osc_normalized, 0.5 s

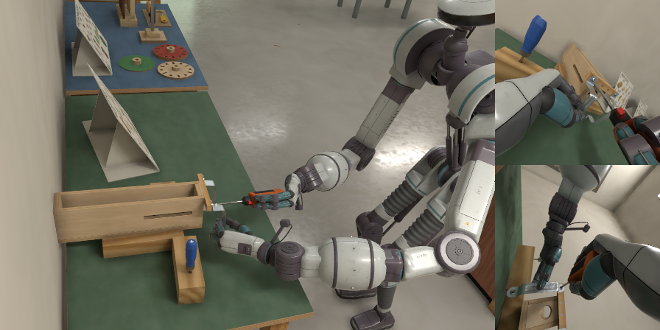R 760 203 968, 100 6 -5, -3 87 49, 35, tips 21 32 153, 30 88 154, 6 88 154. L 857 218 895, 10 -95 -29, -99 -10 -2, 1, tips 22 -46 153, 30 -68 155, 6 -68 154. Base. Camera 1146 1197 1888, -26 -76 -60, -97 23 13

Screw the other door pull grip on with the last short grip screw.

[-0.050, -0.001, 0.008, 0.000, 0.000, 0.000, 0.65, 0.000, 0.000, 0.000, 0.000, 0.000, 0.000, 0.000, 0.000, 0.000, 0.000, 0.000, 0.000, 0.000, 0.000, 0.000, 1.00, 0.000, 0.000, 0.000, 0.000, 0.000, 0.000, 0.000, 0.000, 0.000, 0.000, 0.000, 0.000]
